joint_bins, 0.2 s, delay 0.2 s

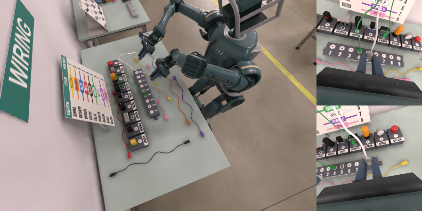R joints 97 54 -95 117 -124 60 60, 546 -172 975, 68 18 -71, 24 -97 -1, 15. L joints 123 4 -122 112 -115 73 125, 484 10 961, 74 12 -66, 17 -98 1, 15. Torso joints 335. Base. Camera 494 637 1740, -2 -47 -88, -99 13 -5

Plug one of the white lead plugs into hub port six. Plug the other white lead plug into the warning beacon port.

121 107 128 89 133 116 114 0 121 122 125 114 126 125 124 0 130 128 128 128
